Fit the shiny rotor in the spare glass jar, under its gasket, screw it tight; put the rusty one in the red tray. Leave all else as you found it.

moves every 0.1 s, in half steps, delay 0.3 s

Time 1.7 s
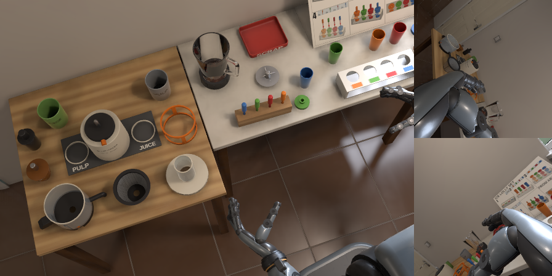C567 R605837401400506493493492599096t517487622i529606624m506607625r482607621e699818307 L506822331516495599595474484096t517513622i529394623m506393625r482393621e537792200

hold
R498500500
R494498499504498498500
R483496496511496493500
R473494495519492488500
R463492492527490485500
R457490488534488481500e501502532
R448490485542484476500e502500540
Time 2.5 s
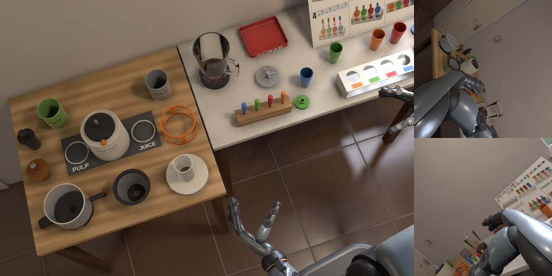C567 R603837401401509492491488599096t517487622i529606623m506607625r482607621e699818308 L506822331516495599595474484096t517513622i529394623m506393625r482393621e537792200

R442488484552482473500e499502546
R438488482560480472500e497502551
R436488478569478469500e497500555
R433488476577478468500e496496559
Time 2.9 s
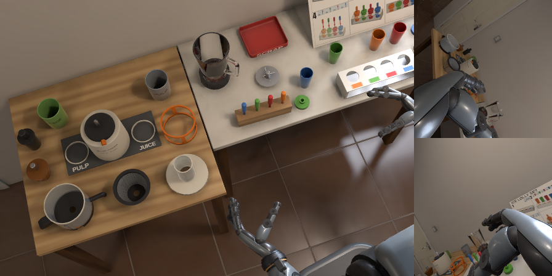C567 R594835398404525487479466592096t517487622i529606623m506607625r482607621e699819314 L506822331516495599595474484096t517513622i529394623m506393625r482393621e537792200

R433488476585476468500e494494565
R435488476591474469500e493490569
R440486478600472470500e491486571
R444486481608472471500e489480573
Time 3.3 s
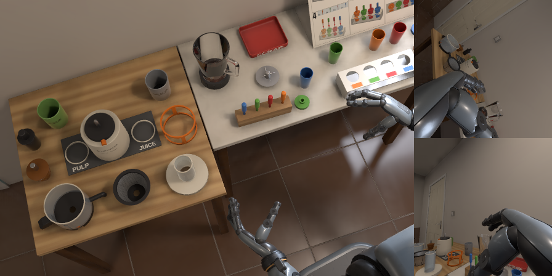C567 R581834394414551493455434560096t517487622i529606623m506607625r482607621e697819326 L506822331516495599595474484096t517513622i529394623m506393625r482393621e537792200

R448484483614472473500e489476573
R450480485620470474500e487470574
R455478488624468478500e485464574
R461474492627466482500e487458572
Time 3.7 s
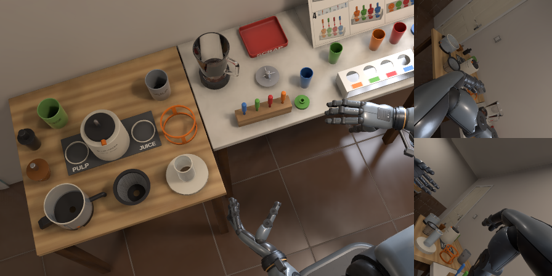C567 R568832390427564522433426494096t517487622i529606623m506607625r482607621e695816341 L506822331515495599595474484096t517513622i529394623m506393625r482393621e537792200

R465470493629464483500e487454570
R469466491631464485500e486450566
R473464491633464487500e486446560
R477464488632462489500e487444554
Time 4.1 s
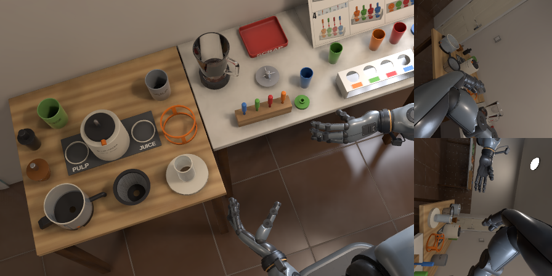C567 R558826389426538556434477428096t517487622i529606623m506607625r482607621e692809356 L506822331515495599595474484096t517513622i529394623m506393625r482393621e537792200

R481466486630460491500e487440550
R484468483630460491500e488440543
R490470483626460492500e490438537
R496474482622460492500e493438531
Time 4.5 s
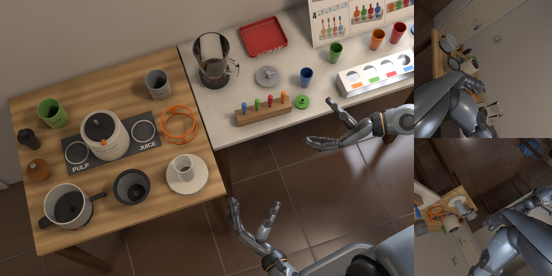C567 R552817386413490548456559432096t517487622i529606623m506607625r482607621e689798369 L506822331515495599595474484096t517513622i529394623m506393625r482393621e537792200

R500480484618462492500e494442525
R505486485614462493500e494440521
R507490487606464494500e496442517
R509492491600466494500e497446512
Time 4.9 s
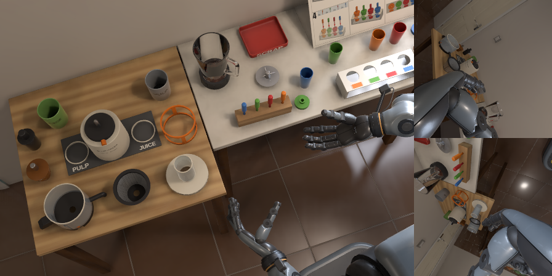C567 R549810381404472498472596500096t517487622i529606623m506607625r482607621e687785377 L506822331515495599595474484096t517513622i529394623m506393625r482393621e537792200

R512496495596466493500e499452506
R514500499588468491500e500456504
R516502502580472492500e500458502
R515502507574476495500
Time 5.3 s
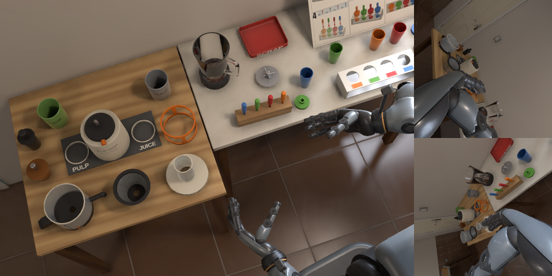C567 R551809377410496458467570564096t517487622i529606623m506607625r482607621e687772381 L506822331516495599595474484096t517513622i529394623m506393625r482393621e537792200

R513500507564478496500
R513502507556480495500
R513500509548484493500
R511502507538488494500
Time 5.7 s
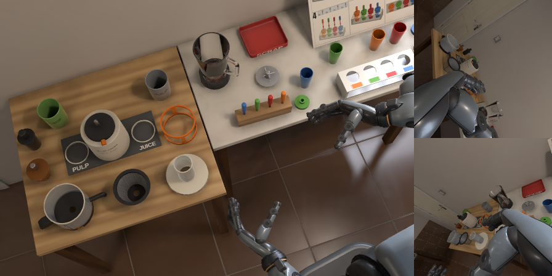C567 R555810378421531448453524585096t517487622i529606623m506607625r482607621e687764381 L506822331516495599595474484096t517513622i529394623m506393625r482393621e537792200

R507500505530490497500
R505500506520492498500
R502500504510496499500
hold
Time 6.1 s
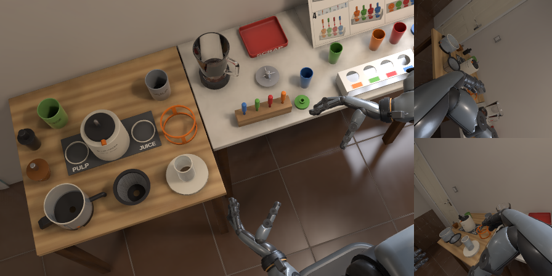C567 R558812380429552453443495582096t517487622i529606623m506607625r482607621e688758381 L506822331516495599595474484096t517513622i529394623m506393625r482393621e537792200

hold
R500500498500500500500
hold
hold
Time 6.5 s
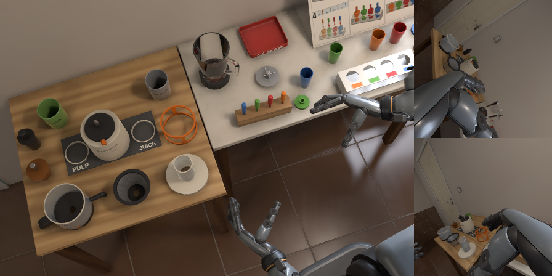C567 R558812381431557456440488579096t517487622i529606623m506607625r482607621e688756381 L506822331516495599595474484096t517513622i529394623m506393625r482393621e537792200

B506500500
B515500500
R498502504 B526500500
B537500499
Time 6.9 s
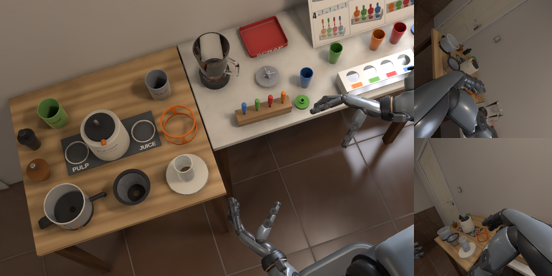C567 R558812380431557456440488579096t517487622i529606623m506607625r482607621e688757381 L506822331516495599595474484096t517513622i529394623m506393625r482393621e537792200

R497504508 B547500499
B554500499
B560500499
B564500499
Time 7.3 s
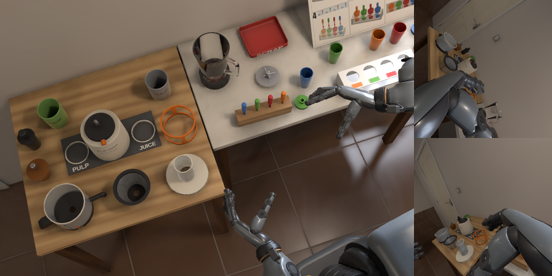C567 R554811389430557457440487579096t517487622i529606623m506607625r482607621e683757390 L502821339516495599595474484096t517513622i529394623m506393625r482393621e532792209

B567500499
B568500499
B567500499
B564500499
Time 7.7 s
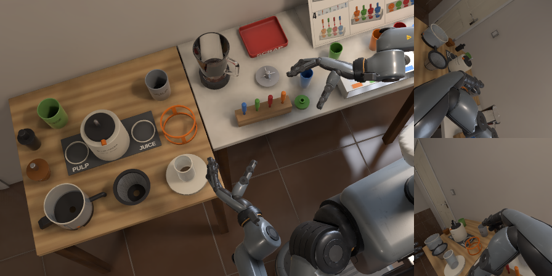C567 R543812412430557457440488579096t517487622i529606623m506607625r482607621e673757412 L491822363516495599595474483096t517513622i529394623m506393625r482393621e521792231

B559500499
B553500499
B544500500
B535500500
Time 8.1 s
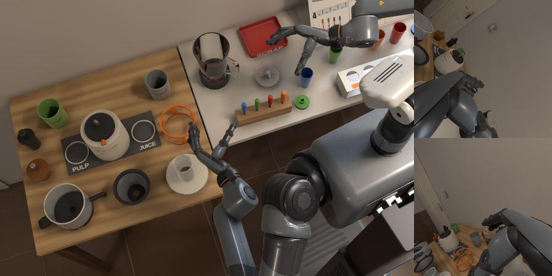C567 R530812439430557456440488579096t517487622i529606623m506607625r482607621e660757437 L478822389516495599595473483096t517513622i529394623m506393625r482393621e508792257

B525500500
B514500500
hold
hold
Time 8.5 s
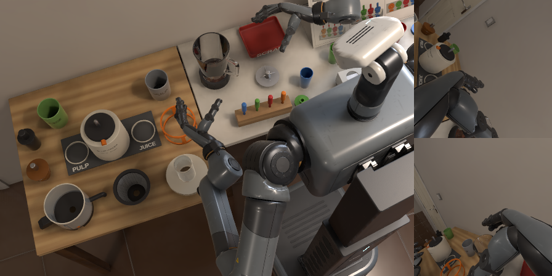C567 R522812457430557456441488580096t517487622i529606623m506607625r482607621e652757455 L470822407516495599595473483096t517513622i529394623m506393625r482393621e500792275

hold
hold
hold
hold
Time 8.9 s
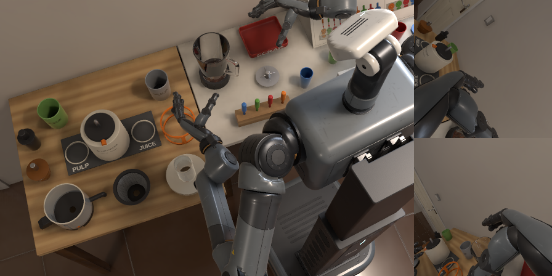C567 R521812459430557457441488580096t517487622i529606623m506607625r482607621e650757458 L468822410516495599595474483096t517513622i529394623m506393625r482393621e498792278

R500508500e500508500 L500508500e500508500
R502520498e500522500 L502520498e500522500
R500536498e500538500 L500536498e500536500
R500548500e500550500 L500548500e496544500
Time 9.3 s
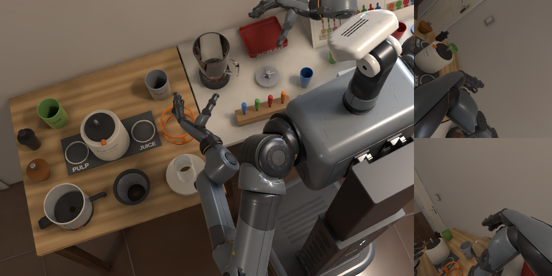C567 R521812459430557457441488580096t517487622i529606623m506607625r482607621e650757458 L468822410516495599595474483096t517513622i529394623m506393625r482393621e498792278

R498554500e500556500 L500554502e496546502
R500548502e500548500 L500548502e498544502
R500540500e500540500 L500540500e500540500
R502536500e500538500 L500538498e500540500
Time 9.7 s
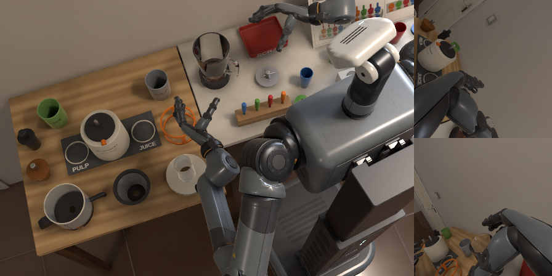C567 R521819459430557457441488579096t517487622i529606623m506607625r482607621e650764458 L469829410516495599595474483096t517513622i529394623m506393625r482393621e498799278

R500540500e500542500 L500540498e500542500
R500538502e500538500 L500538500e502542498
R500526500e500526500 L500526502e506536497
hold
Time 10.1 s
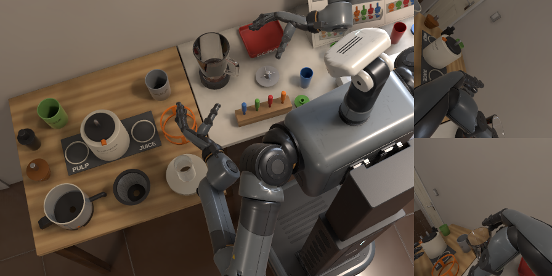C567 R521829459430557457440488579096t517487622i529606623m506607625r482607621e650774458 L468839410516495599595474483096t517513622i529394623m506393625r482393621e497808279

hold
hold
hold
hold
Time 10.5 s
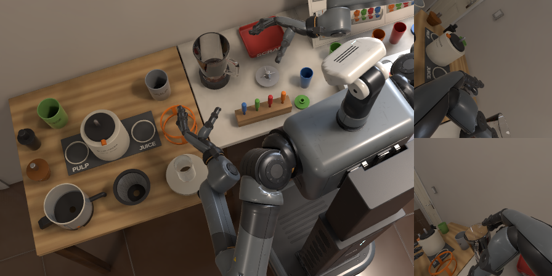C567 R521834459430557457441488580096t517487622i529606623m506607625r482607621e650779458 L468844410516495599595474483096t517513622i529394623m506393625r482393621e498815278

L500488500
L502474498
L502460498
L502452500
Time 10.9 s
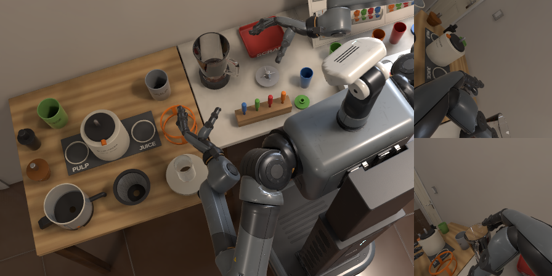C567 R521834459430557457441488580096t517487622i529606623m506607625r482607621e650779458 L468844410516495599595474483096t517513622i529394623m506393625r482393621e498815278

L500456500
L500468500
L500482500
hold
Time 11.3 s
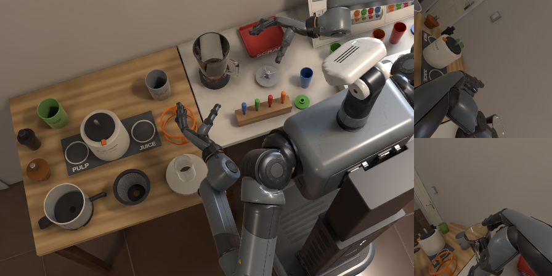C567 R521834459430557457441488580096t517487622i529606623m506607625r482607621e650779458 L469837410516495599595474483096t517513622i529394623m506393625r482393621e502813277

hold
hold
L500500502
L502500504500502500500
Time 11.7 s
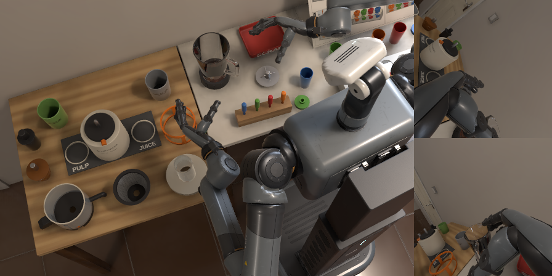C567 R521834459430557457441488580096t517487622i529606623m506607625r482607621e650779458 L468832410516495599595474483096t517513622i529394623m506393625r482393621e506813276

L505502508500504498500
L507504513500506496500
L510506519499510494500
L514508525499512494500
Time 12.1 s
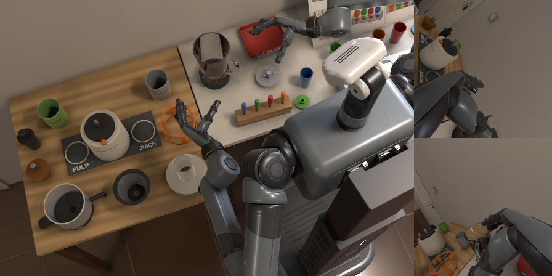C567 R521834459430557457441488580096t517487622i529606623m506607625r482607621e650779458 L469832410517495598595474482096t517513622i529394623m506393625r482393621e505814277

L519510528499514494500
L523508534499518494500
L530508539497522492500
L532508541497524492500
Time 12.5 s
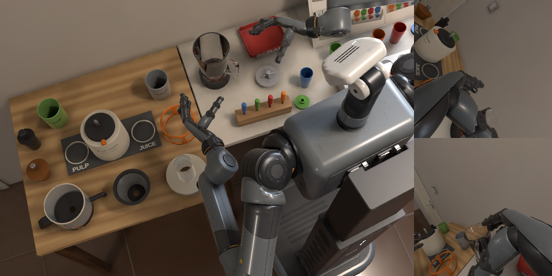C567 R521834459430557457441488580096t517487622i529606623m506607625r482607621e650779458 L472834415524494597592469475096t517513622i529394623m506393625r482393621e502817279

L538508542495528492500e457528530
L543506546495530492500e459534536
L547504546495532492500e454532541
L551502545493536495500e444526546
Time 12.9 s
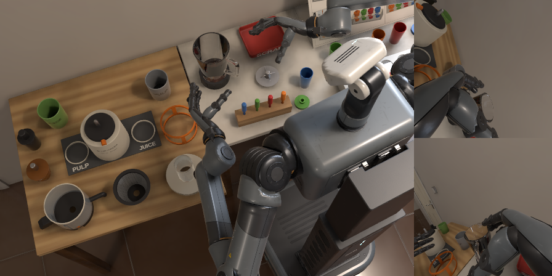C567 R521834459430557457441488580096t517487622i529606623m506607625r482607621e650779458 L479835423540494592585464461096t517513622i529394623m506393625r482393621e493822283

L554502543494540497500
L558500540494542499500
L558498537492544501500
L557494533490546503500e434508567
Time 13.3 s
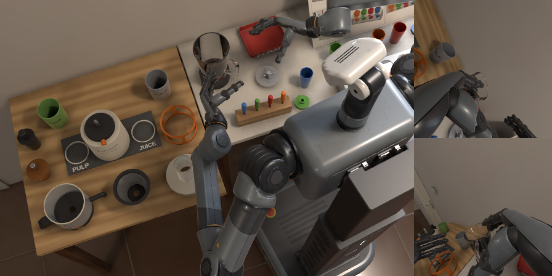C567 R521834459430557457441488580096t517487622i529606623m506607625r482607621e650779458 L490836433561494579570458443096t517513622i529394623m506393625r482393621e483829292

L555492527490548505500e433500571
L552492519491548507500e433490573
L546490514489548509500e435484575
L539486508489548511500e437476579
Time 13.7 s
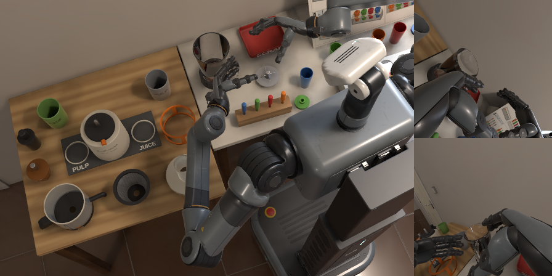C567 R521834459430557457441488580096t517487622i529606623m506607625r482607621e650779458 L504836440584499555548454425096t517513622i529394623m506393625r482393621e470832305

L530482503487548513500e439468578
L522478498487548515500e443458578
L511474493488546517500e449452575
L503468492488544519500e453444573
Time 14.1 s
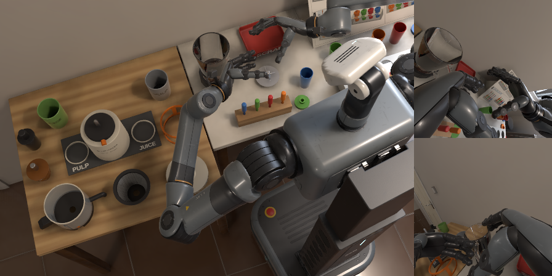C567 R521834459430557457441488580096t517487622i529606623m506607625r482607621e650779458 L514834441597508521522450416096t517513622i529394623m506393625r482393621e456830322

L501464488486540519500e459440570
L501464488482534520500e466438568
L507470487476528520500e474440565
L515478488472520523500e480440566
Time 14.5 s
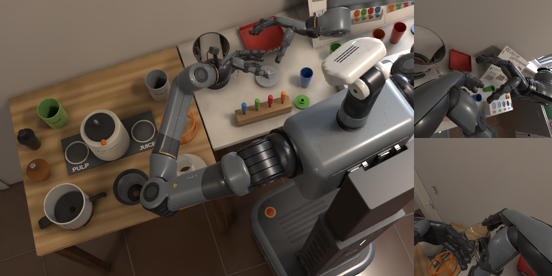C567 R521834459430557457441488580096t517487622i529606623m506607625r482607621e650779458 L516829438597521486500443418096t517513622i529394623m506393625r482393621e445820338

L525492488469512529500e486444564
R500500500 L529506489465502536500e492446565
L529518491466492540500e498446566
L523526494470486543500e502444564
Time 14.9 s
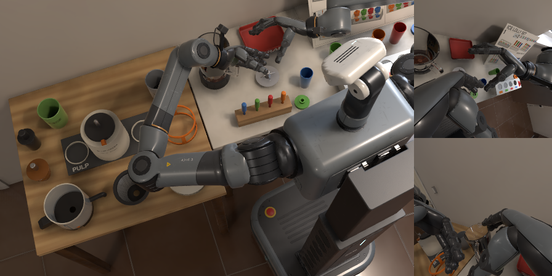C567 R521834459430557457441488580096t517487622i529606623m506607625r482607621e650779458 L518824435588530464497428431096t517513622i529394623m506393625r482393621e439807352

L514528495474482547500e503442556
L502526498478478546500e509438555
L490524501482476546500e510432545
L476522504486476546500e514432541
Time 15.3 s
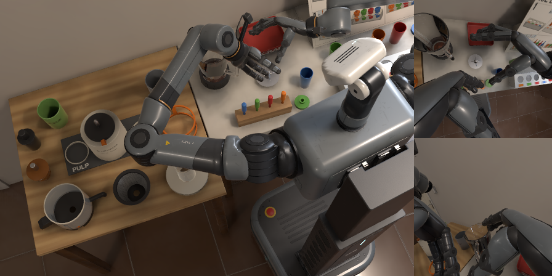C567 R521834459430557457441488580096t517487622i529606623m506607625r482607621e650779458 L523828433579546460524416451096t517513622i529394623m506393625r482393621e438795365

L466518505488476545500e513434533
L458514506492474545500e517436528
L453508509496474543500e520434524
L449502509498474540500e520434516
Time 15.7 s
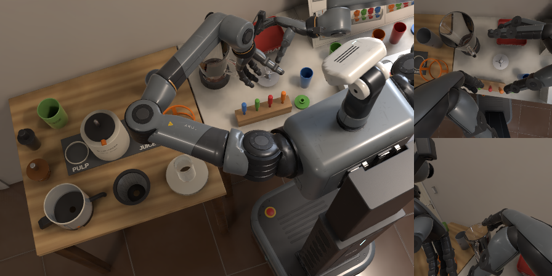C567 R521834459430557457441488580096t517487622i529606623m506607625r482607621e650779458 L519835433566566466559425469096t517513622i529394623m506393625r482393621e440781375

L445496509498474540500e522440516
L445490509502474538500e521444510
L445486509504474536500e521446506
L444482507505474534500e520450502
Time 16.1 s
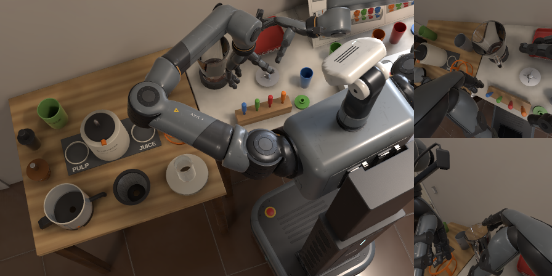C567 R521834459430557457441488580096t517487622i529606623m506607625r482607621e650779458 L508836436549584475583447485096t517513622i529394623m506393625r482393621e444767380

L444480507507476531500e520452498
L448478507507478529500e520456498
L452476505507480527500e520460498
L456476504507482525500e516466496
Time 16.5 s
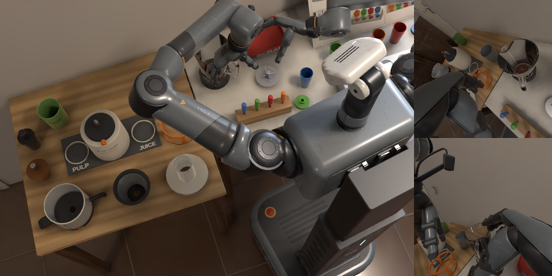C567 R521834459430557457441488580096t517487622i529606623m506607625r482607621e650779458 L495834438529594486596470502096t517513622i529394623m506393625r482393621e449756381

L462476504506484522500e516470496
L466478501508486517500e514474495
L472480501508488515500e512478495
L478484500505490512500e510484497
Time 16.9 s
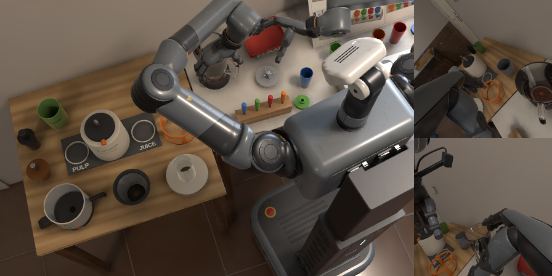C567 R521834459430557457441488580096t517487622i529606623m506607625r482607621e650779458 L484829439512599494598489515096t517513622i529394623m506393625r482393621e452747381

L482488500503492510500e508488499
L488492501503494506500e506492499
L494496501500498504500
hold
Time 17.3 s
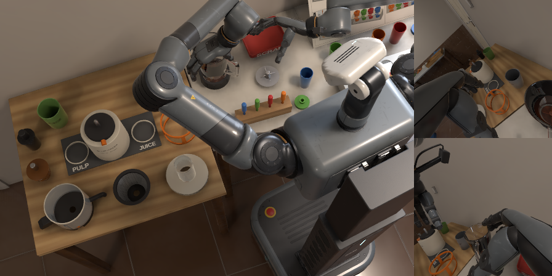C567 R521834459430557457441488580096t517487622i529606623m506607625r482607621e650779458 L478825440502600499597498523096t517513622i529394623m506393625r482393621e455742379

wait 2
Lt500502500i500497499m500499500
Lt500509496i501489495m500493497r500497498
Lt500516492i502480488m500485491r499492495
Lt500520487i502483488m500483488r498483489
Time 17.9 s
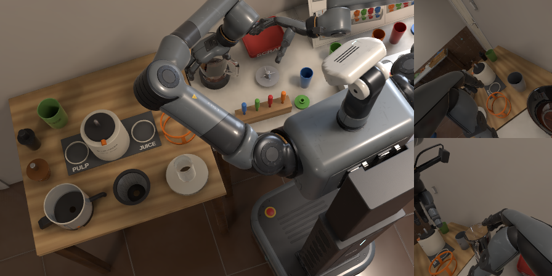C567 R521834459430557457441488580096t517487622i529606623m506607625r482607621e650779458 L476824440500600500597500525096t517513622i529394623m506393625r482393621e456741379

Lt500516488i502487487m500484487r498483488
Lm500489491
Lr499493494
Lr499495496
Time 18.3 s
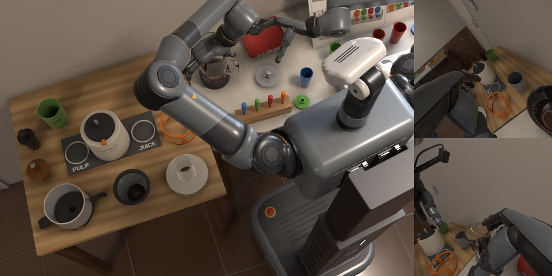C567 R521834459430557457441488580096t517487622i529606623m506607625r482607621e650779458 L476824440500600500597500525096t517531612i531376613m506377615r481381613e456741379

Li500499500
Rt500498499i500503498m500501499 Lr500498498
Rt500491496i501511495m500507497r500504498
Rt500483491i502517490m500515491r499511494
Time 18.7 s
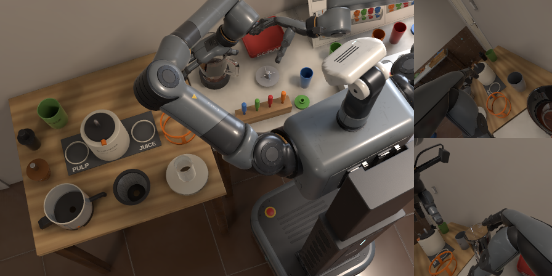C567 R521834459430557457441488580096t517487622i529606623m506607625r482607621e650779458 L476824440500600500597500525096t517537607i532371606m506369608r480370605e456741379

Rt500479487i502521485m500517489r498515490
Rt500484488i502515488m500516487r498515489
Rm500511491
Ri500504495r499508493
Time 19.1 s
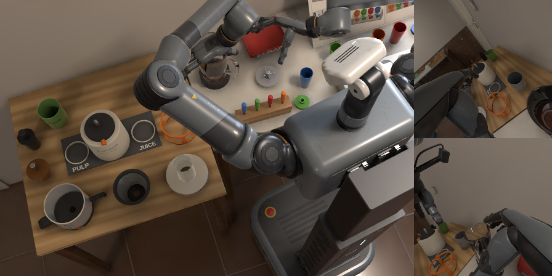C567 R521834459430557457441488580096t517475616i530618618m506617619r481614617e650779458 L476824440500600500597500525096t517537607i532370606m506369608r479369604e456741379

Rr499506495
Lt500499501i500502502m500502502r500502502
R501506510 L501506510i500501501m500501501r501505505
R502514524502500498500 L502514522t500492505i500505503m500504501
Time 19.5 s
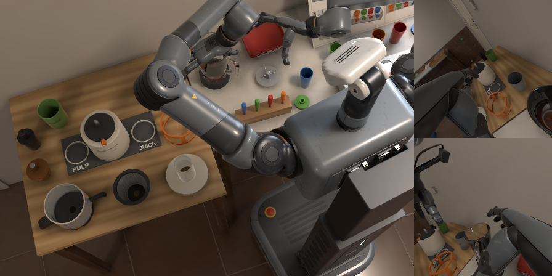C567 R521834459430557457441488580096t517464607i532629607m506631608r480628606e650779458 L476824440500600500597500525096t517537607i532370606m506369608r479369604e456741379

R503526546504500496500 L502526544t500497502i500504503m500504503r500503502
R505538568503500494500 L502538566t500495503i500504503m500503502
R506546580503500492500 L502548578t500501500i500499500m500499501
R506550580505500491500 L502552582502500500500i500500501m500500501
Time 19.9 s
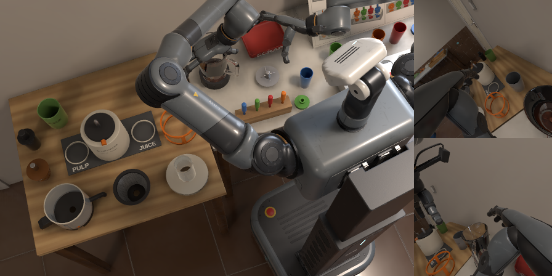C567 R521836462431558457440488579096t517464607i532630606m506631608r480631604e648776459 L477826443500600500597500525096t517533609i531373609m506372609r480374608e456742382

R502554560505500493500 L503552574t500501499
R498554538 L504550562i500501501
R492554517502502498500 L505548548
R488550501 L502542536502500500500
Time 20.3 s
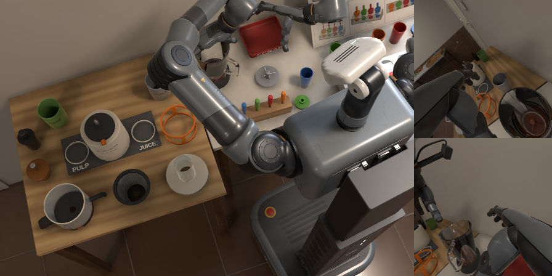C567 R522847479434563459440488579096t517464607i532630606m506631608r480631604e636767464 L477836460500600499597500525096t517532610i531374610m506373611r480374608e462749395

R489540493 L500532524
R493528495 L499522514
R496514496 L501510506
hold
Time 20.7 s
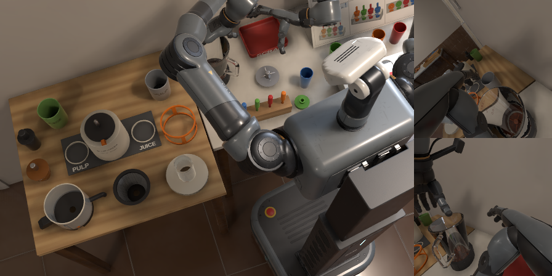C567 R520858482435564459440489579096t517464607i532630606m506631608r480631604e631775467 L478846469500600500597500525096t517532609i531375611m506373612r480374608e467757405

hold
hold
L498504502
L496512504
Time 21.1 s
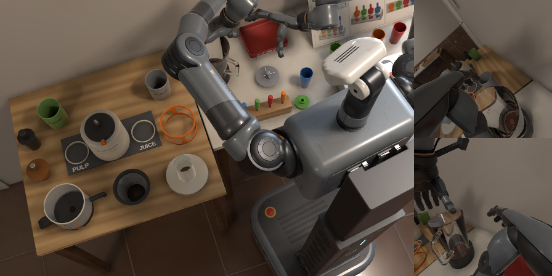C567 R520861481435564460440488579096t517464607i532630606m506631608r480631604e631779468 L478848471500600500597500525096t517532609i531375611m506373612r480374608e468759407

L494522505
L494528505
L496528504
L498526502
